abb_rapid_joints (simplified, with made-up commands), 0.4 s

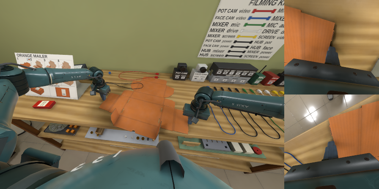R joints 86 41 -109 101 -98 73 -111, 443 -191 18, -1 -6 -100, 11 99 -6, 0. L joints 88 54 -111 79 -90 69 -160, 507 384 17, 0 7 -100, 11 99 7, 0. Torso joints 477. Base. Head 12 44. Camera 109 18 509, 70 15 -70, 21 -98 0
T_ROB_R: MoveAbsJ [86.5,40.9,-108.8,101.1,-97.9,73.0,-111.4], v10, fine, tool0;
T_ROB_R: g_MoveTo 0.0;
T_ROB_L: MoveAbsJ [88.0,53.8,-111.2,79.2,-90.5,69.3,-159.9], v10, fine, tool0;
T_ROB_L: g_MoveTo 0.0;
Set_torso [477.4];
Set_base [0.0,0.0,0.0];
Set_head [12.3,44.1];

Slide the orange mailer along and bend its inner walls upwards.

T_ROB_R: MoveAbsJ [86.8,45.8,-109.2,100.5,-97.8,72.6,-118.7], v100, fine, tool0;
T_ROB_L: MoveAbsJ [88.3,52.8,-111.0,85.1,-92.2,69.7,-150.8], v100, fine, tool0;
